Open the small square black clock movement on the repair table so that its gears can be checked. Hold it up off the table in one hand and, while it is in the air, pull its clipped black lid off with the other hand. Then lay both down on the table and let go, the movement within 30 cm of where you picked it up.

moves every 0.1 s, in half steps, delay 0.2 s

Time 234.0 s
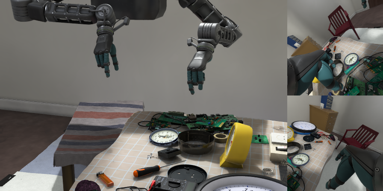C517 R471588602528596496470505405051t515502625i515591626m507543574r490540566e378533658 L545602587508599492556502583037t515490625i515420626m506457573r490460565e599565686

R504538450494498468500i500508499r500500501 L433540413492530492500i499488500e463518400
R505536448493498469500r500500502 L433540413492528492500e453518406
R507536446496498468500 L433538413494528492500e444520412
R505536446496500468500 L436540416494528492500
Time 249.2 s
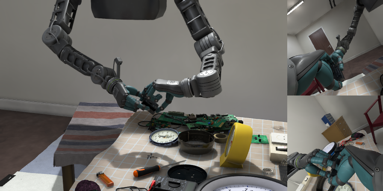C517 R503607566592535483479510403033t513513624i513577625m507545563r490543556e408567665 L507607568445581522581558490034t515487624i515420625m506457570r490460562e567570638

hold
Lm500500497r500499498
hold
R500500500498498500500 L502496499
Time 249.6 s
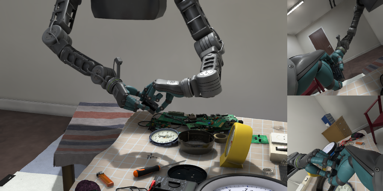C517 R503607566592535483479510403033t513513624i513577625m507545563r490543556e408567665 L507607568445581522581558489034t515487624i515420625m506457566r490460558e567570638

R500500500496496501500 L507490498m500499498r500499499
R500500500494496500500 L510484494
R498502500494496500500 L512482495
L512484495500500500500t500488499m500499499r499499499
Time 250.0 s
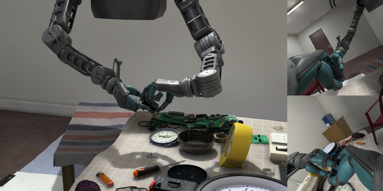C517 R504606566593535484481508402033t514513624i513577625m507545563r490543556e408566665 L507606568445581522581558490034t515487624i515420625m506456564r490458557e568570637

R494508500498498501500
R494508500500500502500
Rt497536491 L503492497500500500500
hold
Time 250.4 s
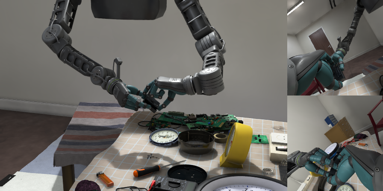C517 R504606566593534485482505402033t518513624i513577625m507545563r490543556e408565664 L508605568445581522581558490035t516487625i515420625m506455562r489457556e568570637

L505492497
R494508500500498502500 L510486494
R494508500497498503500 L514480493
R492508500493496502500t495535490 L517472490
R498504501489492501500 L516474494t500488498i501512498
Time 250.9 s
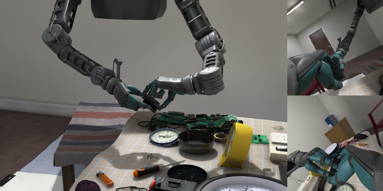C517 R504606566593534486483505402033t517513624i513577625m507545563r490543556e408565664 L509604568445581523581558490035t515487625i515420626m506455562r489457556e569569637

R500500500489492501500t502535491i506465490 L514480495t500487498i500510499
R500500498489492501500t506535491 L514480495
R500500498492494500500 L514480495
R500498498494496500500t508535492 L512484495
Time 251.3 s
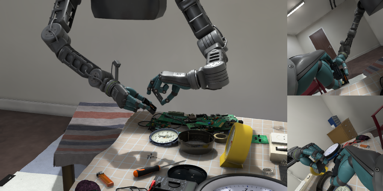C517 R503607566593535487487498401033t508513624i515577625m507545563r490543556e408564663 L512599566445581522581558490029t515484624i515425625m506455562r489457556e571568636

L507490496
Lt501488498i501509499
Rt508535491
hold
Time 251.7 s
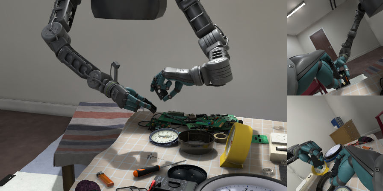C517 R504607566593535488490494401033t510513624i516577625m507545563r490543556e408563662 L514596565445581522581558490025t515481624i515428625m506455562r489457556e571567636

hold
R498504500500500502500t506528494i502473493 L501504496499496498500t501490499i500506499
R496508501501500504500t504523497i501478496 L502508492498490493500t501491499i500505499
R494512500502500507500t504519498i501482497 L505514487495482488500i500504500
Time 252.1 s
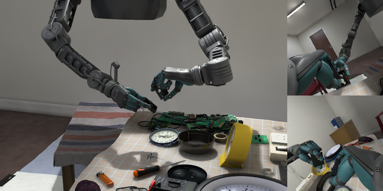C517 R504607566593535488490495401033t513513624i516577625m507545563r490543556e408563662 L514596565445581522581558490024t515481624i516429625m506455562r489457556e571567636

R492516500504502509500t502516498i501485498 L506520483492476484500t501492499
R488524497503502513500t502514498i501487498 L507526479491472479500i500504500m500500501
R486528499504504516500t501512499i501488499 L508528477491470477500
R486530497504504517500t501511499i501489499 L508526477491468477500e528502528
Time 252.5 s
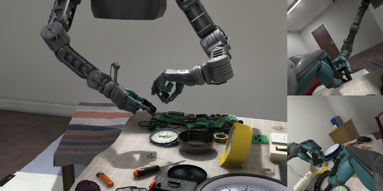C517 R502610566591540488489496401034t515513624i515578626m507545563r490543556e407562662 L515599562451586512587550498025t516481624i516428625m506455562r489457556e575568640

R486532499506504518500t500510499i501490499 L506526477491468479500t500493499m500500501e527500525
R486532499505502520500t500510499 L506526477489468479500
R484530498505502520500t500509499i501491499 L506526475489468479500r501500501
R484532498506504518500 L506526475489468479500m500500501
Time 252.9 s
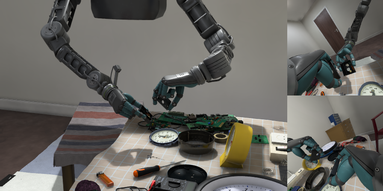C517 R499616566585551488487498401034t515512624i515578626m507545563r490543556e407561661 L517605557464593497592536515025t516481624i516428625m507455563r489457556e580568645

R486532497504504517500 L506528475491468479500i499504499
R490532500504502516500 L506528475491470479500
R492530498503502511500 L506528475491470477500
R494530499502502509500t500509500m500500501 L504528474489468477500
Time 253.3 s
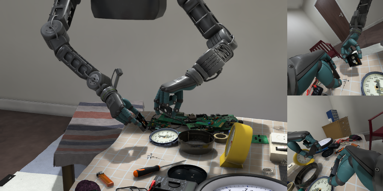C517 R496623565578562488485499401034t515512624i515578626m507545563r490543556e409560660 L519611551480597484591524534025t516481624i516427625m507455563r490457557e582569648

R496534499r500499501 L504528474489468479500
R498532501501500502500 L506528477491468479500
R498530500 L506528475491468479500
R498524500 L505528470489468477500
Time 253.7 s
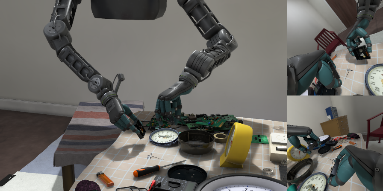C517 R494630565575566488485500401035t515512624i515578626m507545564r490543557e412561660 L521616545499597475585514551025t516481624i515427625m507455563r490457557e581570648

R496522499 L505530472489468477500
R493518502 L506530475489468477500
R491514502 L506534477491468477500
R489510501 L503540480491470477500
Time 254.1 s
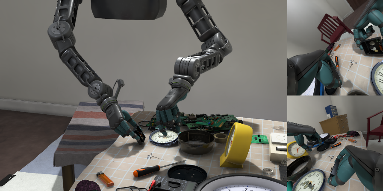C517 R494635565575566489485500401035t515512625i515578626m507545564r490542557e415562660 L523622540520594471573506568025t516481624i515427625m507455563r490457557e573575648

R490508500 L499550487489470477500
R487510501 L499556496489470479500
R489510501 L498558500490472481500
R489510501 L498548500493480486500
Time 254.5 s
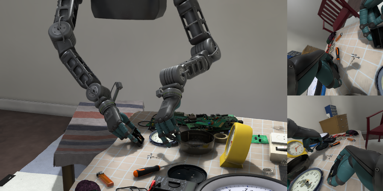C517 R492636566575566489485500401035t515511625i515578626m507545564r490542557e415562660 L524630536540587471558501582025t516481624i515427625m507455563r490457557e561580649

R494506500 L498538500496490491500
R496504501 L502524499499496496500
L502514500
R500502500 L500506500
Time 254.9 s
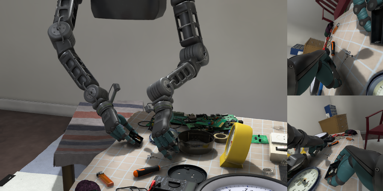C517 R490638566575566489485500401035t515511625i515578626m507545564r490542557e414562661 L524639536550582473547500588025t516481624i515427625m507455563r490457557e553582649

R500502500
hold
hold
Rt500505500i500496500 Lt501496500i501503500
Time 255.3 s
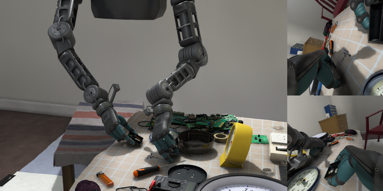C517 R490638566575566488485500401035t515511625i515578626m507545564r490542557e414562661 L524640536550582473547500588026t515482624i515427625m507455563r490457557e553582649

Rt501500500i500499500 Lt500499500i500501500
Rt500498500i500502500 Lt500502500i500498500
Rt500496500i500504500 Lt500505500i500495500
Rt500490500i500513500m500499503r500499502 Lt501511500i500488500m500500502r500501502
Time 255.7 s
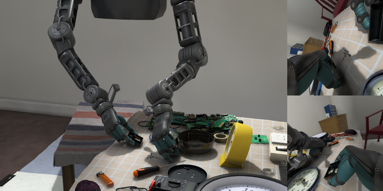C517 R490638566575566488485500401036t515510625i515578626m507545564r490542557e414562661 L524640536550582473547500588026t514482624i515427625m507455563r490457557e553582649

Ri500513500m500499506r500499505 Lt501517499i500481500m500501506r500501505
Rt500495500i500508500m500499507r500498506 Lt501516499i500481500m500500506r500502506
Rm500500506r500499506 Lt501512499i501486499m500500506r500501505
Rt500501500m500500504 Lt501504500i501492499m500500505r500501504
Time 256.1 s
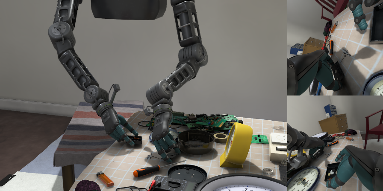C517 R490638566575566489485500401051t515501625i515591626m507543568r490541560e415562661 L524640536550582473547500588046t515495624i515412625m507456567r490458560e553582649

Rr500500503 Lt501497501i501499501m500501504r500500503
Rm500500502 Lt500489501i500511502m500501501r500500501
Lt500483501i500519502m500500497r500500497
Lt501483500i501520500m500500497
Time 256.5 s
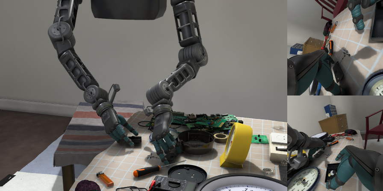C517 R490638566575566489485500401051t515501625i515592626m507543573r490540566e415562661 L524640536550582473547500588057t515501624i515402625m507457573r490460565e553582649

Lt501488500i501514500m500500497
R500500502 Lt501496500i501505500m500500497r500500497
Lt500498500i500502500m500500497
Lt500501499i500500499r500499498
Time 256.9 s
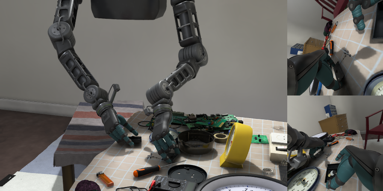C517 R490638566575566489485500401051t515501625i515592626m507543574r490540566e414562661 L524640536550582473547500588034t515487625i515419626m507457570r490460562e553582649

L501502502m500500501r500499501
Lt501501500m500500503r500500503
Lt501499500m500500504
Lt500508500i500493500r500501503
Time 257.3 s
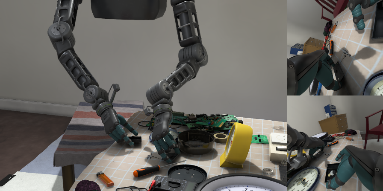C517 R490638566575566489485500401051t515501625i515592626m507543574r490540566e414562661 L524640536550582473547500588036t514488624i515418625m507457568r490459561e553582649

L500500500t500499500i500502500m500500502
Lt500507500i500494500
hold
R498496500 L500494500
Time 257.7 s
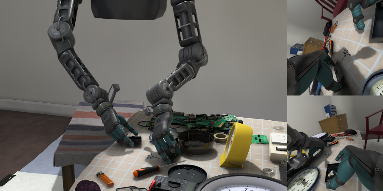C517 R490638566575566489485500401051t515501625i515592626m507543574r490540566e414562661 L524640536550582473547500588039t515490624i514416625m507457572r490460564e553582649

R493490502 L500486500t501503500i501497500m500500502r500500502
R483478502 L500472500
R474464504 L500456500t500501500i500499500
R465450508 L501440504
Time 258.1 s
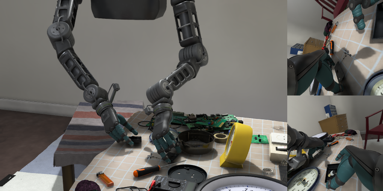C517 R489637566575566489485500401051t515501625i515592626m507543574r490540566e411562661 L524638536550582473547500588047t515496624i515411625m507457573r490460565e554582649

R461442515e418480508 L503430511
R457434522e413474511 L507422520
R456428528e412470515 L510416527
R460432527e424470516 L509422529
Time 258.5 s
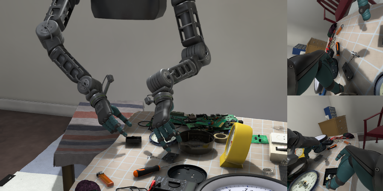C517 R482627568574566488484500401051t515501625i515592626m507543574r490540566e395559663 L524626538550582473547500588048t515496624i515410625m507457574r490460566e558582650

R469446523e441474512 L509438523
R482466516 L504460516500500498500
hold
R500496502
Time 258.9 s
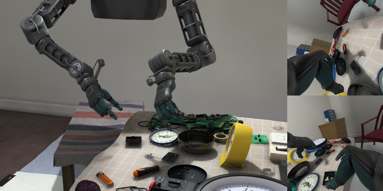C517 R475614573574566488484500401051t515501625i515592626m507543574r490540566e383554666 L526612543550582473547500588048t515496624i515410625m507457574r490460566e563581652

hold
L500500500
hold
hold
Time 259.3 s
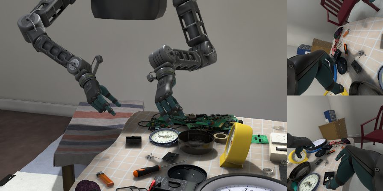C517 R474613574575566488485500401051t515501625i515592626m507543574r490540566e382554666 L526611543551582473547500588048t515496624i515410625m507457574r490460566e563581652

hold
hold
hold
hold
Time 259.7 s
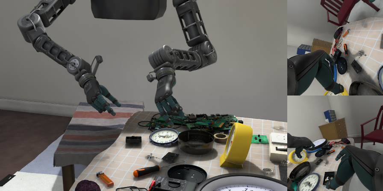C517 R474613574575566488485500401051t515501625i515592626m507543574r490540566e382554666 L526611544551582473547500588048t515496624i515410625m507457574r490460566e563581652

hold
hold
hold
hold
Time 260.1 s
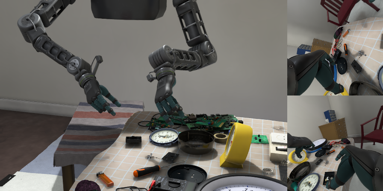C517 R474613574575566488485500401051t515501625i515592626m507543574r490540566e382554666 L526611544551582473547500588048t515496624i515410625m507457574r490460566e563581652

done
